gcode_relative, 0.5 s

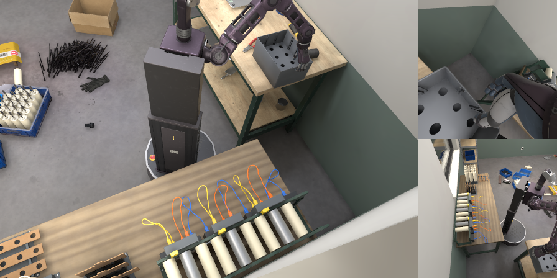R 267 -561 1081, 24 24 -94, -68 -65 -34, 48, tips 13 11 105, 17 70 106, 4 73 105, -11 71 102, -23 72 91. Base. Camera -940 -250 2232, 49 3 -87, 21 -98 8

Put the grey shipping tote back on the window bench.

G91 G1 X9.0 Y-10.9 Z0.5 A0.2 B0.2 C0.9 S47.9
M100 (thumb) 0.0 -8.4 0.1
M100 (index) 0.0 2.4 -0.2
M100 (middle) 0.0 -1.4 0.5
